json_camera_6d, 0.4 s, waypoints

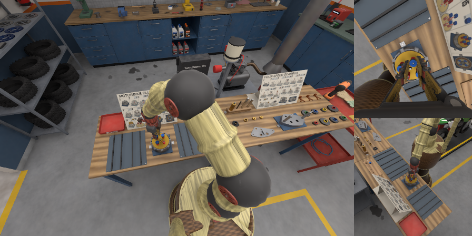R -145 121 891, -1 56 83, 22 -81 55, 21. Base. Camera 925, 0 -56 -83
{"arm": {"position": [-0.145, 0.121, 0.891], "rotation": [-0.976, -0.185, 0.117, 0.219, -0.809, 0.545], "gripper": 0.021}, "base": [0.000, 0.000, 0.000]}

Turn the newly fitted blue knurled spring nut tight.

{"arm": {"position": [-0.145, 0.120, 0.890], "rotation": [-0.861, -0.424, 0.280, 0.508, -0.714, 0.482], "gripper": 0.031}, "base": [0.000, 0.000, 0.000]}
